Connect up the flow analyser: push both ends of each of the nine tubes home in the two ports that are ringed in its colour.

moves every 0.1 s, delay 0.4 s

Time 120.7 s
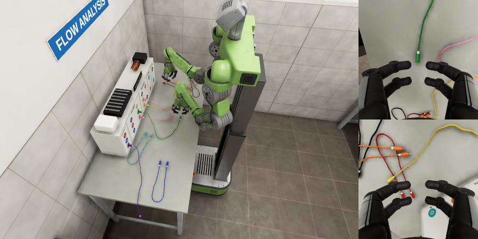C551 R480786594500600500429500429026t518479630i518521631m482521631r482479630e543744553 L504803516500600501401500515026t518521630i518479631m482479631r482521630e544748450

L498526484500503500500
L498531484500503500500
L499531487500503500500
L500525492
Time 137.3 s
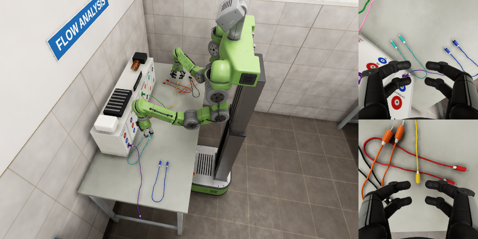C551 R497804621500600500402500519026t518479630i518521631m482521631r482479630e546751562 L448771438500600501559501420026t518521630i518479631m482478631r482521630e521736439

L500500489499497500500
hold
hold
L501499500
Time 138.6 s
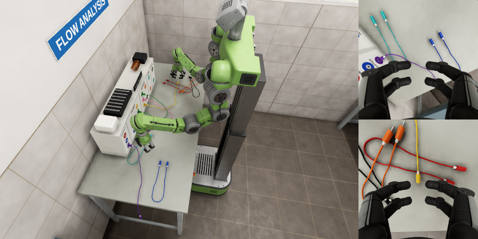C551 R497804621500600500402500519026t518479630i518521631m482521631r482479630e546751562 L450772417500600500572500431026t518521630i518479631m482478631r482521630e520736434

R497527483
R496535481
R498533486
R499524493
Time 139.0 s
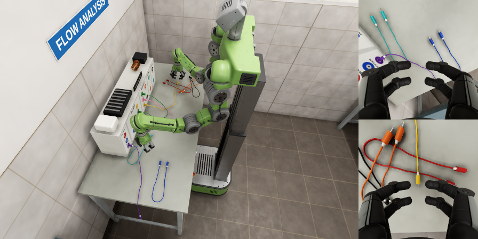C551 R497806619500600500402500519026t518479630i518521631m482521631r482479630e547751560 L450771417500600500572500431026t518521630i518479631m482478631r482521630e520736434

R500513498
L501499500
hold
hold
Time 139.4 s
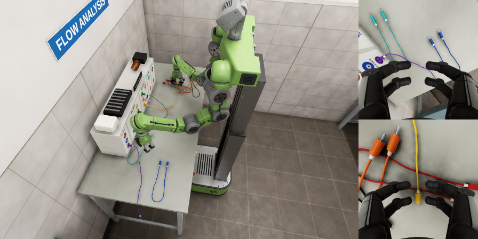C551 R496819613501600500402501519026t518479630i518521631m482521631r482479630e548754557 L450771417500600500572500431026t518521630i518479631m482478631r482521630e520736434

hold
hold
R501500500
R501501501
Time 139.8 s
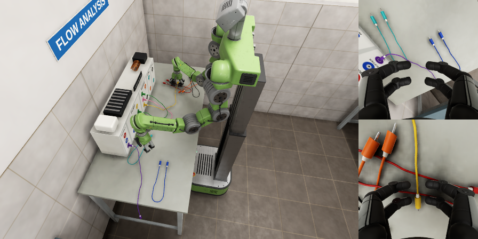C551 R496820613500600500402500519026t518479630i518521631m482521631r482479630e548754557 L450771417500600500572500431026t518521630i518479631m482478631r482521630e520736434

hold
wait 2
Rt500504500i500495500m500495500r500505500
hold
Rt500504500i500495500m500495500r500505500
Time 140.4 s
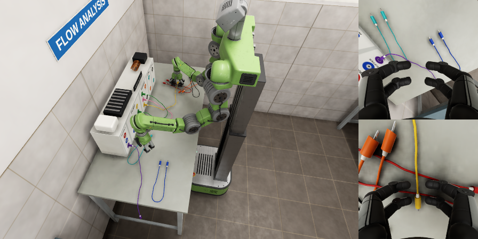C551 R496821614500600500402500519026t518479630i518521631m482521631r482479630e548754557 L450771417500600500572500431026t518521630i518479631m482478631r482521630e520736434

Rt500503500i500495500m500495500r500505500
Rt500503500i500495500m500495500r500505500
Rt500503500i500495500m500495500r500505500
Rt500503500i500495500m500495500r500505500
Rt500504500i500495500m500500499r500500499
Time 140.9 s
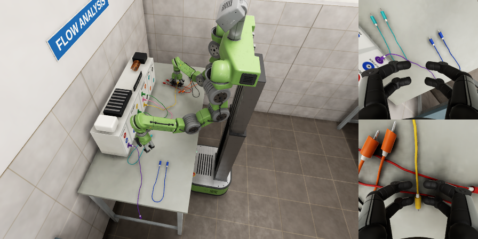C551 R496821614500600500402500519017t518483631i518516631m482516631r482484630e548754557 L450771417500600500572500431026t518521630i518479631m482478631r482521630e520736434

Rt500504500i500495500m500500499r500499499
Rt500504500i500495500
Rt500504500i500496500
Rt500504500i500494500
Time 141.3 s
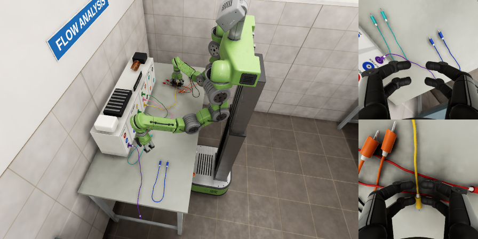C551 R496821614500600500402500519008t518487631i518510631m482512632r482487631e548754557 L450771417500600500572500431026t518521630i518479631m482478631r482521630e520736434

Rt500505499i500494499
Rt500503499i500496499
Rt500511491i500483487m500484491r500515491
Rt500521482i500470471m500471477r500529478
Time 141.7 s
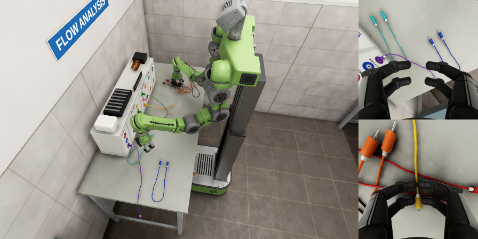C551 R496821614500600500402500519000t518491631i518506632m482513631r482486630e548754557 L450771417500600500572500431026t518521630i518479631m482478631r482521630e520736434

Rt500525476i500465462m500467469r500534470
Rt501524478i500466464m500467470
Rm500467469r500534470
Rt501524480m500467469
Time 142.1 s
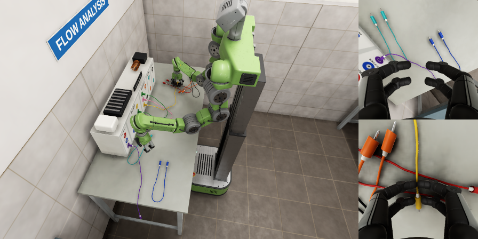C551 R496821614500600500402500519000t518492631i518505632m482511630r482487630e548754557 L450771417500600500572500431026t518521630i518479631m482478631r482521630e520736434

Ri500466465m500466469r500534469
Rt499525479i500466464m500466468r500535468
Rt500525478i500465462m500466467
Rt500525477i500465461m500465466r500535467
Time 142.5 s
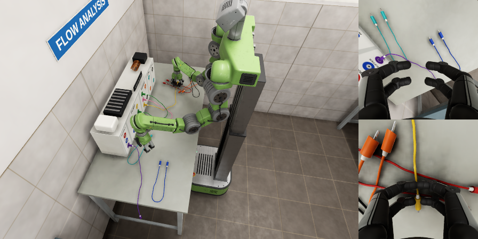C551 R496821614500600500402500519000t519494630i518504630m482510629r482488629e548754557 L450771417500600500572500431026t518521630i518479631m482478631r482521630e520736434

Ri500464460m500465465r500536466
R501498499
R501492499t500525476
R501482498500499500500
R500466495500496500500
R497452491500492500500t499526477
R491445485500486500500t499526478i500465461
R485443481500482500500
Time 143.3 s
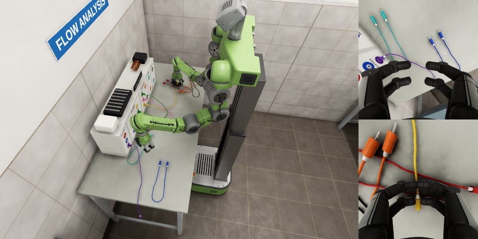C551 R496819613500600500402500519000t519494629i518504630m482510629r482488629e548754557 L450771417500600500572500431026t518521630i518479631m482478631r482521630e520736434

R479445477500480500500t500525477i500465460
R475448473500480500500t500525476i500464459
R473453466500479500500e488471495
R474459460500479500500e492465490
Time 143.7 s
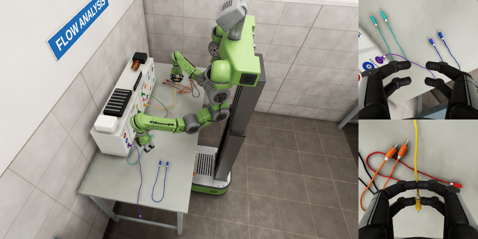C551 R493800609500600501400500504000t519494630i518504630m482510629r482488629e547751556 L450771417500600500572500431026t518521630i518479631m482478631r482521630e520736434

R475468454501479500500m500464465e495465486
R476477449501480500500t500525475i500463458r500536465e496472485
R476487444500480500500e495483485
R478494443500480500500t500526475m500463464r500537465e494493486
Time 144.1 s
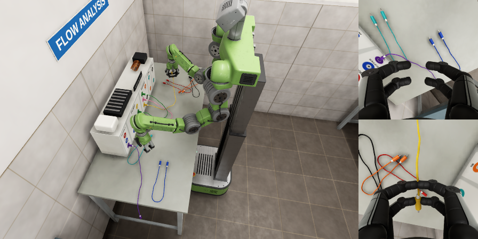C551 R483779597499600502403499475000t519494630i518504631m482510629r482488629e543740553 L450771417500600500572500431026t518521630i518479631m482478631r482521630e520736434

R481498442500480501500t500526474i500462456r500537464e496499486
R485499441499480501500
R489499440499480501500i500462456m500463463r500538463
R493500439500480501500t501528475
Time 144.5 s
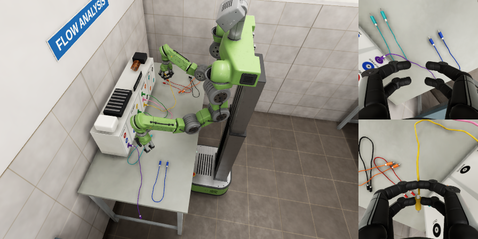C551 R473771575499600503414501448000t518495630i518505631m482510629r482488629e542732547 L450771417500600500572500431026t518521630i518479631m482478631r482521630e520736434

R497500438500480501500i500463458
R499500439499480501500
R493501440499480501500i500462456
R486503442499480500500t501527473i500462455
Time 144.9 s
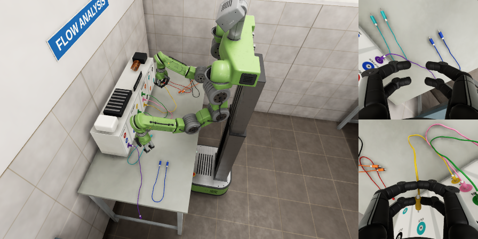C551 R466771547497600503435501424000t518493630i518503631m482510630r482488630e541732540 L450771417500600500572500431026t518521630i518479631m482478631r482521630e520736434

R480505444499480500500i500462454m500462462
R475507446499480501500
R469510455499484501500i500462455e469495480
R465512466499489501500t499528474i500462456
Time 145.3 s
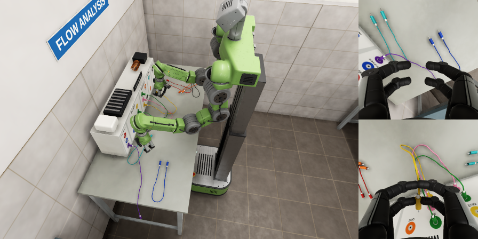C551 R464772525496600503457501410000t518494632i518504632m482511630r482489630e538733534 L450771417500600500572500431026t518521630i518479631m482478631r482521630e520736434

R470511482499494501500
R478507495
R489503502
Rt501528474
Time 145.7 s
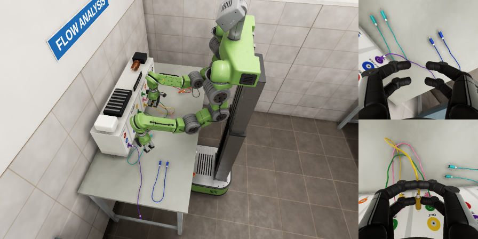C551 R453775504496600502481501402000t519494631i518504631m482510630r482488630e525731525 L450771416500600500572500431026t518521630i518479631m482478631r482521630e520736434

hold
R501499502
Rt500528473i500462455
hold
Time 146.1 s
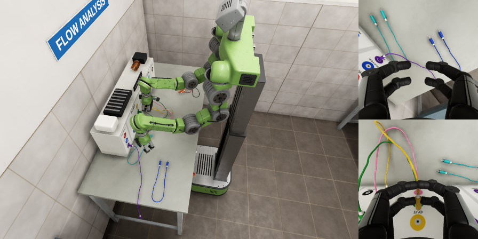C551 R444778500496600502484501401000t518494631i518504632m482510630r482488630e520730524 L450771416500600500572500431026t518521630i518479631m482478631r482521630e520736434

hold
hold
hold
R502499501i500462454
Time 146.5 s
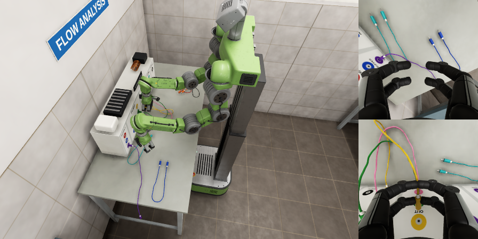C551 R445778501495600501484500401000t518494631i518504632m482510630r482488630e520730524 L450771416500600500572500431026t518521630i518479631m482478631r482521630e520736434

hold
hold
hold
hold
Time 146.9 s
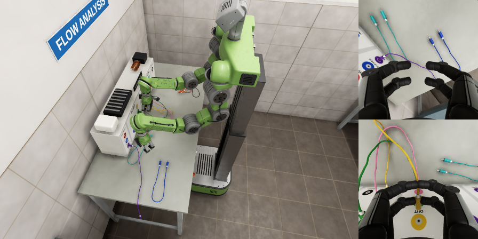C551 R444778501495600501484500401000t518494631i518504632m482510630r482488630e520730524 L450771417500600500572500431026t518521630i518479631m482478631r482521630e520736434

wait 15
Rt500527473
hold
hold
hold
hold
hold
hold
hold
hold
R495497502
R488496502500500499500
R485496503
R487498503
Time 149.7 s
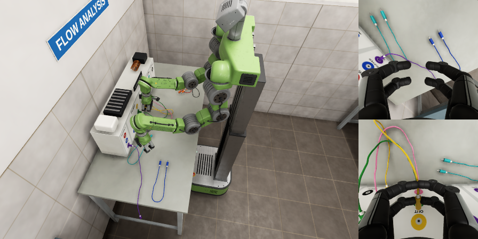C551 R444778501495600501484500401000t518494631i518504632m482510630r482488630e520730524 L450771416500600500572500431026t518521630i518479631m482478631r482521630e520736434

R491499503
R495498502
R497499502
R496498501
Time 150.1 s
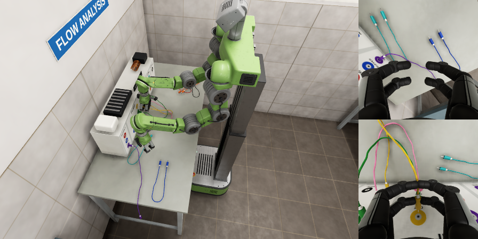C551 R440777501496600501484501401000t518494631i518504632m482510630r482488630e514727523 L450771416500600500572500431026t518521630i518479631m482478631r482521630e520736434

R495498502500500502500
R493498502
hold
R496498501500500501500
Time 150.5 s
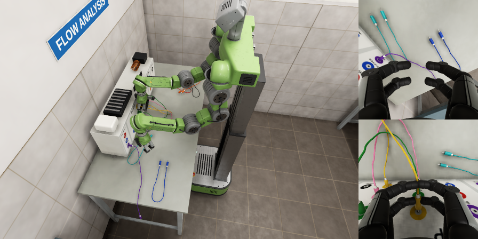C551 R437777502496600501484501401000t518494631i518504632m482510630r482488630e512726523 L450771416500600500572500431026t518521630i518479631m482478631r482521630e520736434

hold
hold
Rr500538461
hold
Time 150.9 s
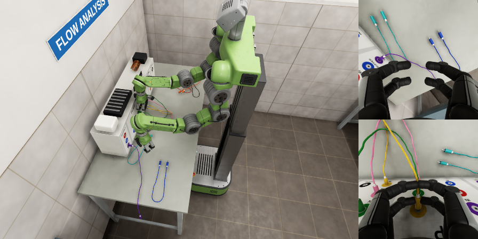C551 R435777502495600501484500401000t518494631i518504632m482510630r482488631e512726523 L450771416500600500572500431026t518521630i518479631m482478631r482521630e520736434

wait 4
R494497502
R490497503
R487496503
R487497503
hold
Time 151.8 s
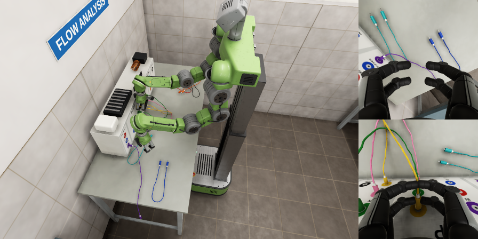C551 R435777502495600501484500401000t518494631i518504632m482510630r482488631e511726523 L450771417500600500572500431026t518521630i518479631m482478631r482521630e520736434

R489497503
hold
hold
hold
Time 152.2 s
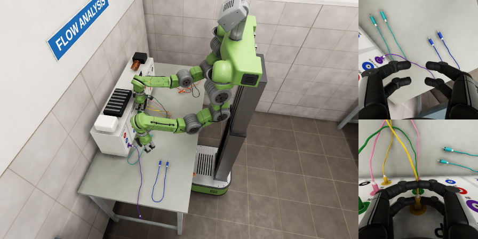C551 R434777502495600501483500401000t518494631i518504632m482510630r482488631e509725523 L451771416500600500572500431026t518521630i518479631m482478631r482521630e520736434

hold
R493497503
R498498502
R501498501m500463461
R504499500
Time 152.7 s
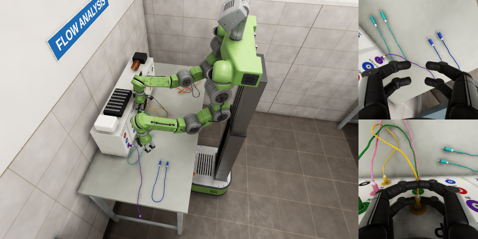C551 R434777502495600501483500401000t518494631i518504632m482510630r482488631e509725523 L451771416500600500572500431026t518521630i518479631m482478631r482521630e520736434

R504499500
hold
hold
Rt500524477i500464460m500465466r500535466 L503501503500505500500
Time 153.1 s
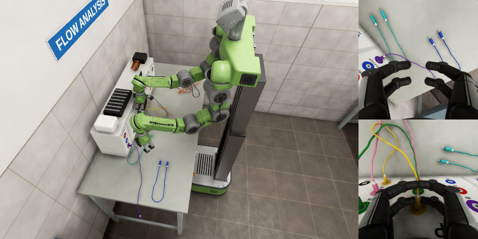C551 R434777502494600501484500401000t518494631i518504632m482510631r482488631e511726523 L449771417501600500572500431026t518521630i518479631m482478631r482521630e520736434

R502498501t500510489i500480481m500480484r500522484 L504503508500511500500e503498503
Rt500492498i500506496m500502497r500500497 L504507514500521500500e507495505
R503498501t500486500i500517499m500511500r500491500 L503511519500531501500e509493507
R507495500t500486500i500519499m500512500r500490500 L497514521500538501500
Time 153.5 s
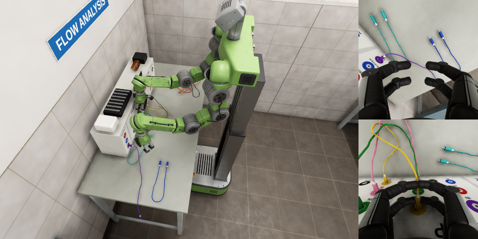C551 R434777502494600501484500401000t518494631i518504632m482510631r482488631e511726523 L450772417500600500570500429026t518521630i518479631m482478631r482521630e520736434

R514490499i500515501m500511501r500489501 L491515522500541500500
R527486497t500497500i500505500m500504500r500496500 L491515523500543500500
R540486499500501499500 L494516524500543500500
R545489514499506497500m500499500r500502500 L498514525501543501500
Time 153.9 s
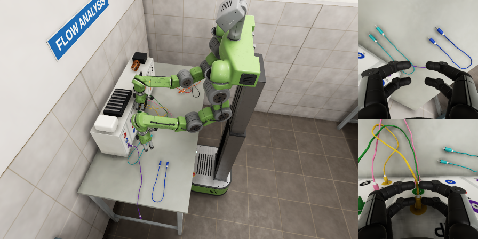C551 R435776502494600501484500401019t518482630i518516630m482518630r482482630e512726523 L450776423500600500537500407026t518521630i518479631m482479631r482521630e523734437

R542493533499511494500 L501514526501543501500
R533497549499514495500 L502515527500543501500
R524500556499515497500 L501515527500543501500
R519501558500515498500e521500521 L502515527500543500500
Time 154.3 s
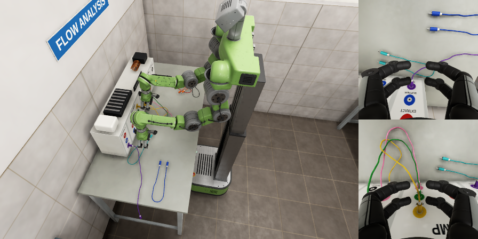C551 R449771503495600501481500402028t518478630i518522630m482522630r482478630e523729526 L446783433501600500475500403026t518521630i518479631m482479631r482521630e522734439

R518501558500515499500 L503515526500543500500
R518500559501515499500 L505516526501543501500
R517500559501515499500 L506516527501543501500
R514500559501515499500 L506516528500543501500
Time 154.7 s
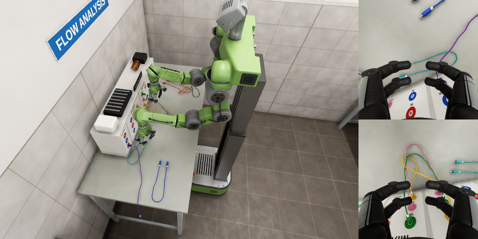C551 R460770524499600500461499408027t518478630i518522630m482521630r482479630e534730535 L447790444501600500423500436026t518521630i518479631m482479631r482521630e523736442

R511500560501515500500 L503515529500542500500
R511500560501515500500 L500515529501539500500
R514500559501515500500 L498514528501534500500
R519501558500515499500 L499511523501521501500
